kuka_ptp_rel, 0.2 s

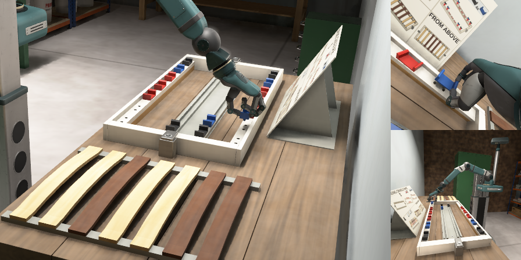R joints 88 65 71 4 2, 100 -717 74, 2 -4 -100, 1 -100 4, 12, tips 17 27 107, 18 64 108, 6 45 63. Torso joints 716. Base. Camera -1313 -934 649, 89 22 -40, 27 -96 7

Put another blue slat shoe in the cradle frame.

PTP_REL {A1 0.06, A2 1.59, A3 -1.21, A4 -0.22, A5 0.86}
GRIP(0.0)
